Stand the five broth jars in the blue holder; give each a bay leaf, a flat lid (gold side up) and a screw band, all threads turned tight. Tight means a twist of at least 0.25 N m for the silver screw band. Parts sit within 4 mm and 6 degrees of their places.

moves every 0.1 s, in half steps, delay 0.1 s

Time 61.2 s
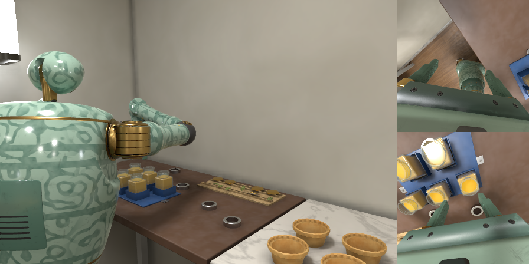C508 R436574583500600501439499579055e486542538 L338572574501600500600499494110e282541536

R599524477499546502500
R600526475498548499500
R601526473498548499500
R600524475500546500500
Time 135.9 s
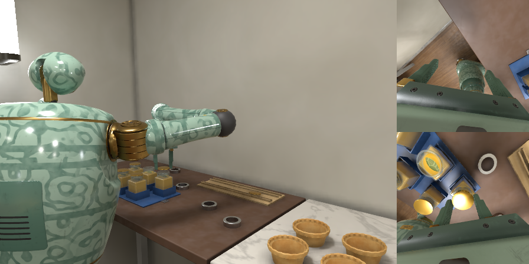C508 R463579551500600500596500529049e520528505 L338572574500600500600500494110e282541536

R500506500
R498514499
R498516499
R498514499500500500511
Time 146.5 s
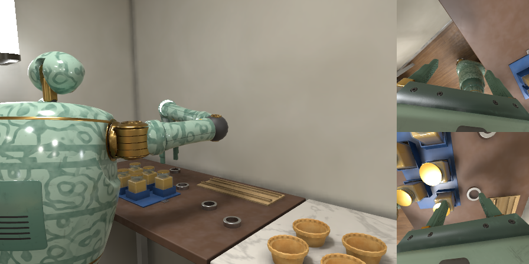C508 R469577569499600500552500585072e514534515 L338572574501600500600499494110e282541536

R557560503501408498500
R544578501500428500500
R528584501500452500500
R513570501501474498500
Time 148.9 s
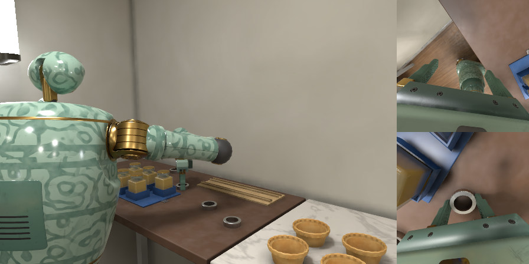C508 R481606570499600500488500599056e517553507 L338572574501600500600499494110e282541536

R498498499500500500490
R498498499500500500490
R501500498500500500490
R501500498
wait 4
R500482500
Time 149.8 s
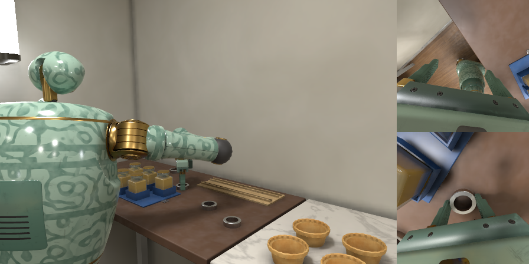C508 R481606570499600500488500599057e517553507 L338572574501600500600499494110e282541536

R498462499500498500500
R497432498500494500500
R490412496500484500500
R471402494498460499500
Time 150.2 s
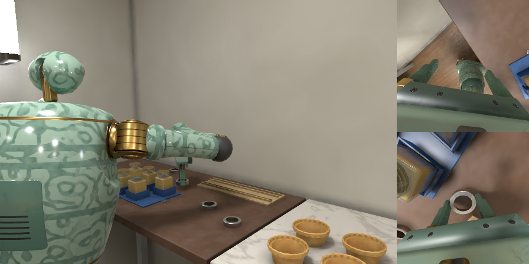C508 R481599570499600501486499599057e517550508 L338572574500600500600499494110e282541536

R452410489498434499500
R439432488500414500500
R433454487500402500500e473500535
R429474486500398500500
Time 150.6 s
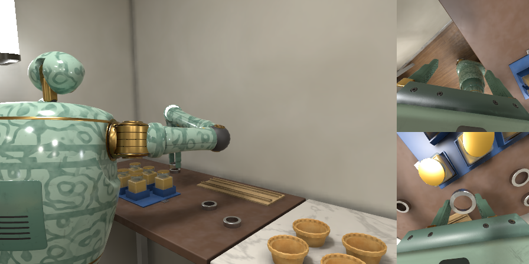C508 R472581568500600500446500584057e515542513 L338572574500600500600499494110e282541536

R429486486500398500500
R429492486500400500500e469504535
R431494486500402500500e470496533
R430496484499398502500e468496532
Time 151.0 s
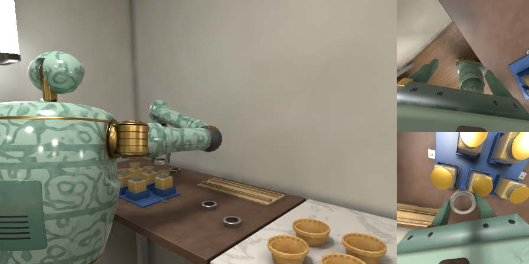C508 R457577566500600500403500524057e508544521 L338572574501600500600499494110e282541536

R430498484499398502500e463496533
R430496484500400500500e460494534
R431498486500400500500e461494532
R430498487499398502500e457500532
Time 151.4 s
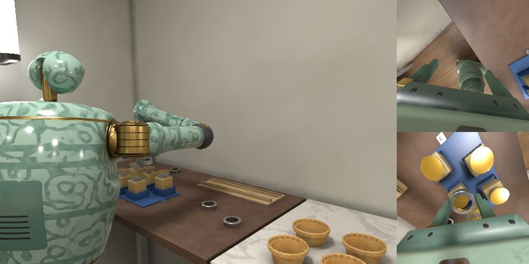C508 R442576563500600500413500451057e501543528 L338572574500600500600500494110e282541536

R431500486499400502500e455502531
R431502486501402503500e454502528
R437506487501408503500e454508525
R452512489500430500500
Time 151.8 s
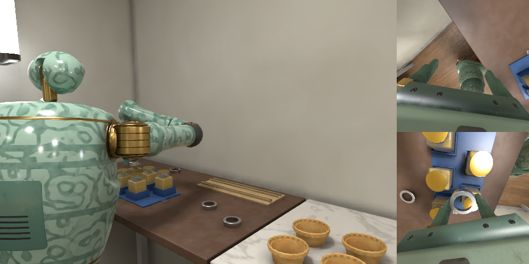C508 R427576560500600500469500405057e491543535 L338572574500600500600500494110e282541536

R469516493500456500500
R486510496502478501500
hold
hold
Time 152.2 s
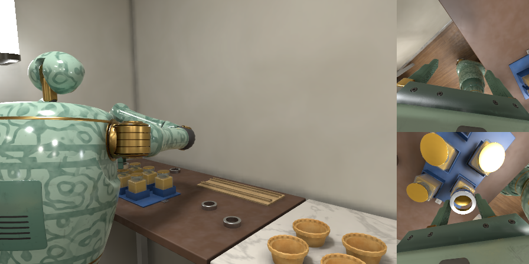C508 R419579559500600500506500400057e485546538 L338572574501600500600499494110e282541536

hold
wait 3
R503500499
hold
hold
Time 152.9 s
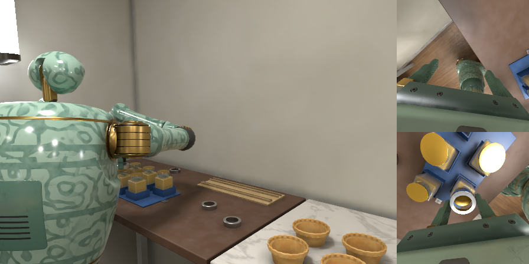C508 R420579559500600500506500400057e485546537 L338572574501600500600499494110e282541536

hold
R498504499498500499500
R499508502
R500514500
R501514498
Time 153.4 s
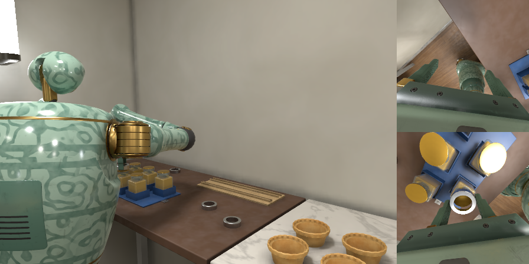C508 R420580559500600499506499400057e485547537 L338572574501600500600499494110e282541536

R499508497
hold
hold
hold
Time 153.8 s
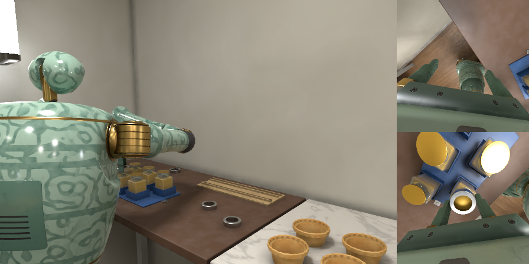C508 R420582559500600499506499400057e485549537 L338572574501600500600499494110e282541536

R501500498500502500510
R500500500500502500505
hold
hold
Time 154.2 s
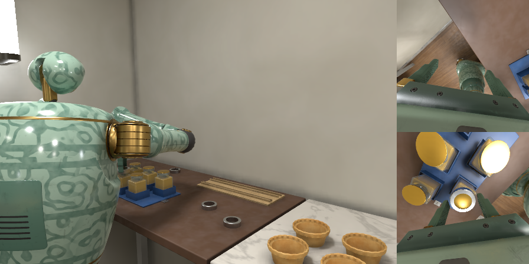C508 R420582559500600499505499400061e485549537 L338572574501600500600499494110e282541536

R501498498500500500460
R501498498500500500460
R501498498500500500490
R501498498500500500490
R501498498500500500490
R500500500
R500502500500504500500
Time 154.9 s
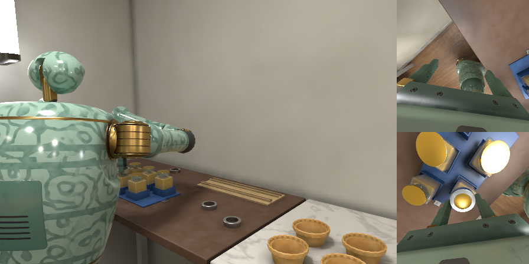C508 R420582559500600499505499400056e485549537 L338572574501600500600499494110e282541536

R501502498500528500500
R501502498500558500500
R501502498501584498500
R501502498501600498500
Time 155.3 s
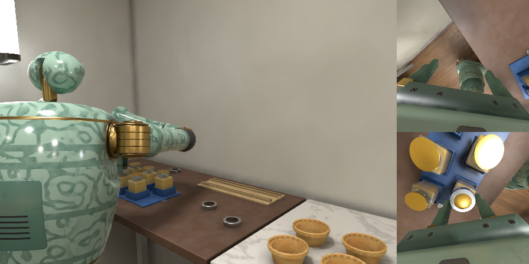C508 R420582559500600499484499401056e486547537 L338572574501600500600499494110e282541536

R501502498500610500500e507468500
R501502498500608500500
R501502498501608498500
R501502498501610498500
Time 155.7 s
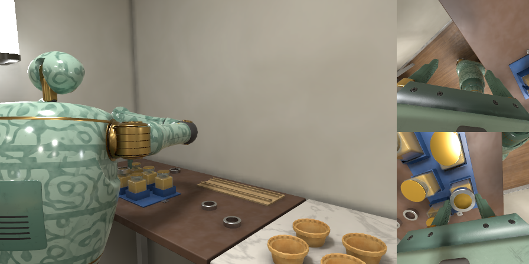C508 R420583559500600500420499440056e487540537 L338572574501600500600499494110e282541536

R501502498499608497500
R501502498498608499500
R501502498500610500500
R501502498501610498500
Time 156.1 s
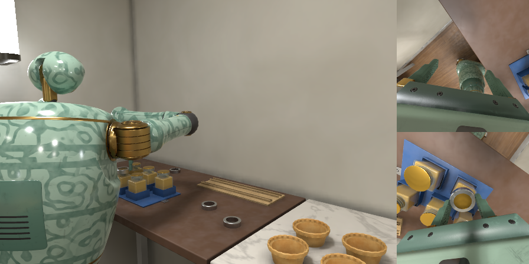C508 R420583559500600499401500515056e488531537 L338572574501600500600499494110e282541536

R501502498499606497500
R501502498498606499500
R501502498498608499500
R500502500501610498500
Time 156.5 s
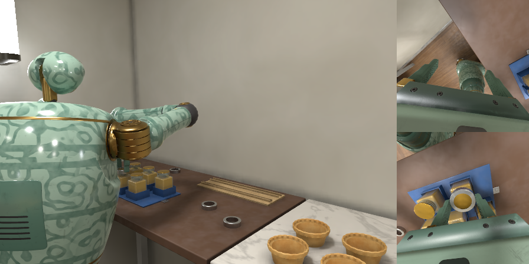C508 R420583559500600500442500582056e488523536 L338572574501600500600499494110e282541536

R500502500501608498500
R502502501500608500500
R502502501500610500500
R502502501501608498500
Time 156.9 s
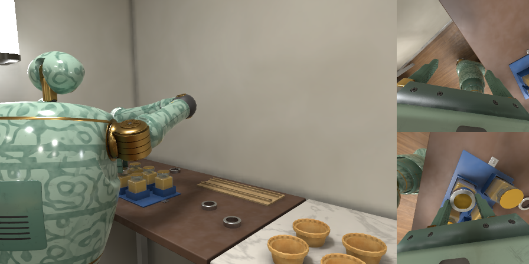C508 R420583559500600500519500598056e486515534 L338572574501600500600499494110e282541536

R502502501501610498500
R502502501501610498500
R502502501501608498500
R502502501501608498500
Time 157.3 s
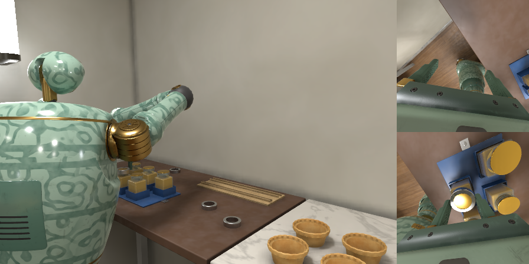C508 R419583559500600499584501554056e483507533 L338572574501600500600499494110e282541536

R503502502501608498500
R503502502501606498500
R503502502501592498500
R503502502501576498510e486484496
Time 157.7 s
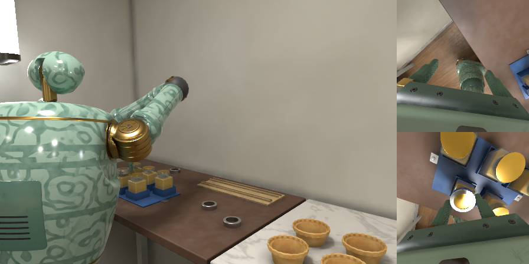C508 R419583559499600499598500479056e479499531 L338572574501600500600499494110e282541536

R502502501501542498509
R502500501501516498500
hold
R499498497500494500500
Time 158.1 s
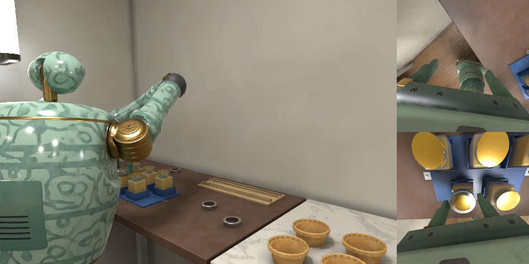C508 R420584559500600500584500445065e477496530 L339572574500600500600500494110e282541536

R501500498500468500500
R500500500500440500500
R498498499500418500500
R498498499498406499500
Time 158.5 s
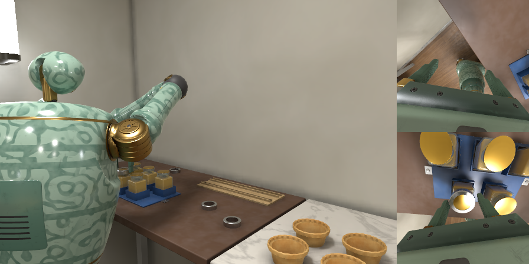C508 R420584559500600500594500465065e479499531 L338572574501600500600499494110e282541536

R499498497500402500500
R501500498500400500500
R501500498500400500500
R498500499500402500500
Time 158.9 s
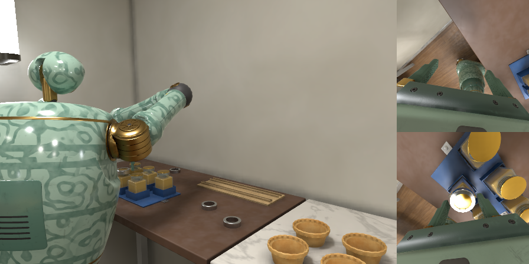C508 R420584559500600500593500536065e483507533 L338572574501600500600499494110e282541536

R498498499500410500500
R500498500498426499500
R500500500500458500500
R501500498500484500500
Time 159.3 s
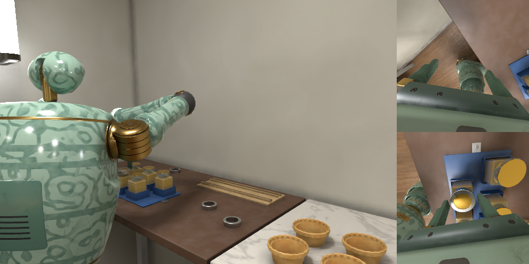C508 R420583559500600500553500585065e486513534 L338572574501600500600499494110e282541536

hold
R498498499500502500460
R498500499500502500460
R500500500500500500460
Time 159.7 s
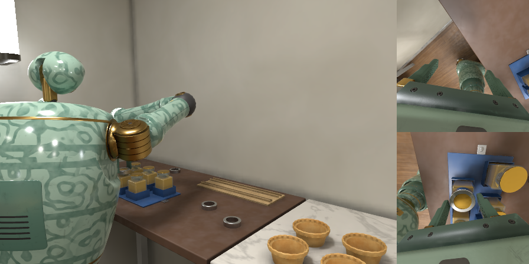C508 R420583559500600500547500588056e486514535 L338572574501600500600499494110e282541536

R501500498500500500490
R501500498500506500490
R501500498500534500490
R500500500500568500500
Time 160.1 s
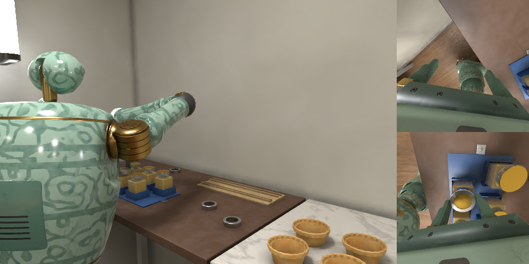C508 R420583559500600500551500586056e486514534 L338572574501600500600499494110e282541536

R500500500500594500500
R500500500500606500500
R503500499501608498500
R503500499501610498500
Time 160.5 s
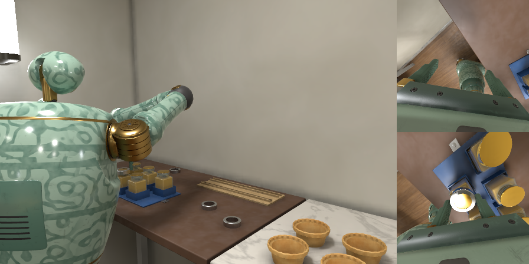C508 R420584559500600499594501534056e484508533 L338572574501600500600499494110e282541536

R502500501501600498500
R502500501501586498500
R503500499501552498500
hold
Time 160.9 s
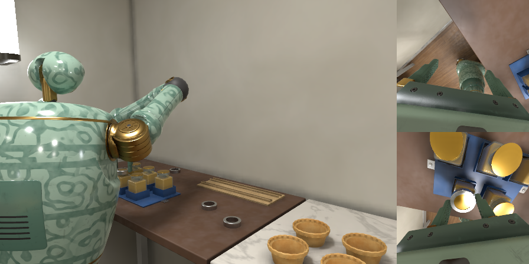C508 R419584559500600500595500468056e480500531 L338572574501600500600499494110e281541536

hold
hold
R503500499500502500516
hold
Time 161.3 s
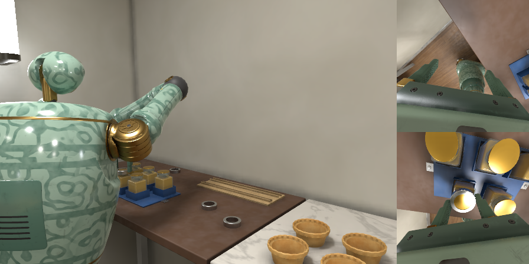C508 R419584559500600500594500465057e479499531 L338572574501600500600499494110e282541536

R503498499
hold
R501490498
R505474496500496500500
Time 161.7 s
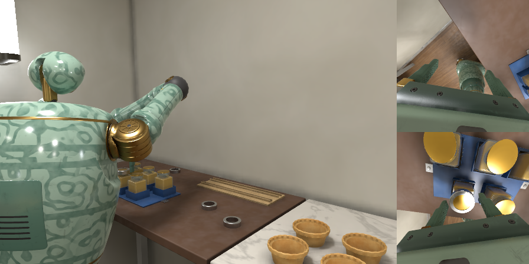C508 R420584559500600500593500464072e480499531 L338572574501600500600499494110e282541536

R522458488500478500500
R550450472500452500500
R578458459500428500500
R593480452498412499500
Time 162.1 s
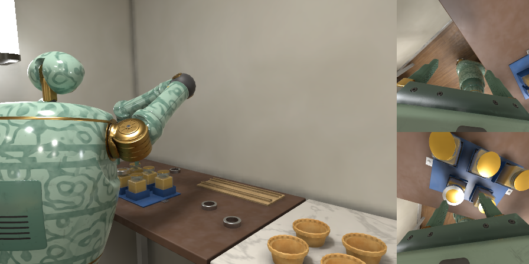C508 R427575556500600500599500488072e486497526 L338572574501600500600499494110e282541536

R600498449498404499500
R601508447498402499500
R602514446498402499500
R601514447498402499500
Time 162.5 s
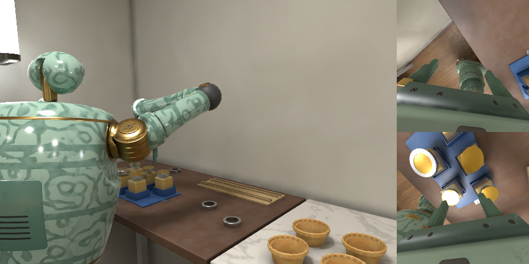C508 R448575545499600500584500554072e508506513 L338572574501600500600499494110e281541536

R601514447498404499500
R601514447498404499500
R604514447500402500500
R601512447501404498500
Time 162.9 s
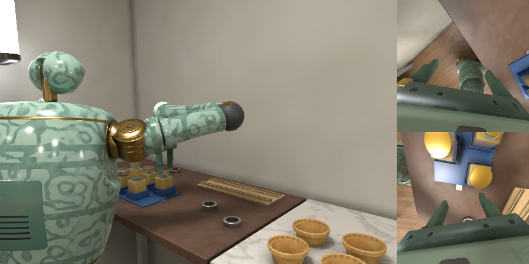C508 R469577534499600500529500596072e525521492 L338572574501600500600499494110e281541536

R600512449499404497500
R600516449499404497500
R600524449499406497500e496564389
R596534451499410497500e487570400
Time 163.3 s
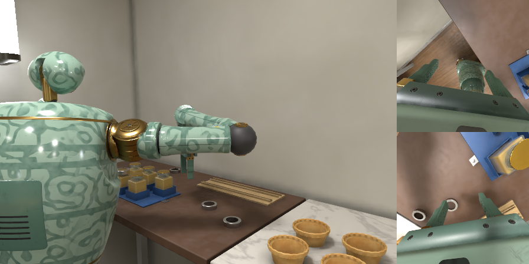C508 R491581523499600501460499592072e530536466 L338572574501600500600499494110e281541536

R583554457500420500500
R565576467500438500500
R543578477499458497500e477556457
R521560489499480497500
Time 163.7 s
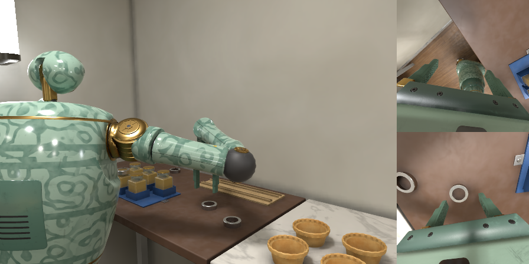C508 R506593515499600500420499560072e526550448 L338572574501600500600499494110e282541536

R508536495501494498500
R504516498
hold
hold
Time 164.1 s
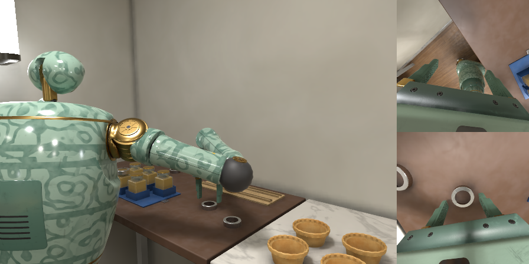C508 R508600514499600500416499555072e523556444 L338572574501600500600499494110e282541536

R500512500498500499500
R500524500e503490502
R500528500e504482500
R498528499e504482498
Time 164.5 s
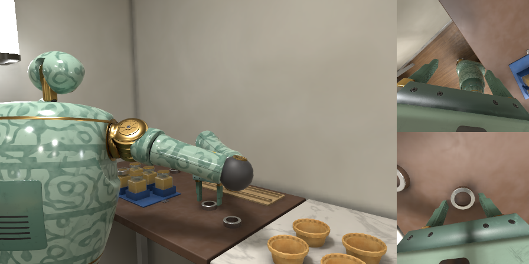C508 R508603514500600499416500555072e524555444 L338572574501600500600499494110e282541536

R498516499
hold
R500500500500500500500
R500500500500500500460
R501498498500500500460
